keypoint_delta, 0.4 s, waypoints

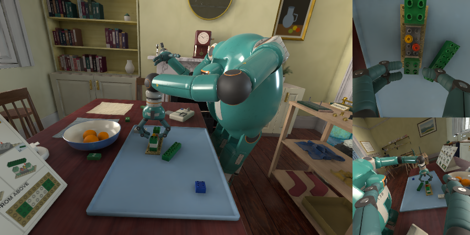R -55 52 1073, 13 11 -98, -95 28 -10, 126, tips 0 -75 146, 12 74 147, -12 74 147. L -80 352 643, -1 100 1, 100 1 -4, 36, tips 0 29 130, 12 -24 131, -12 -24 131. Base. Camera 427, 2 37 93, 100 -5 0

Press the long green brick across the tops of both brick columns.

R500500500 L546484497514500483493501513t500505500i500492500m500492500 B500500500
